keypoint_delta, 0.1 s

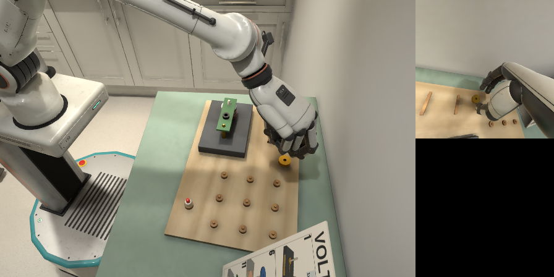R 162 577 460, 1 100 1, 81 0 -59, 40, tips 22 36 176, 34 97 178, 9 97 178, -15 57 94, -31 55 85. Camera 670, -4 77 64, 100 5 0

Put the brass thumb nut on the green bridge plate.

R506516497504500496494500498t500499500i500501500m500501500r500500500l501500501
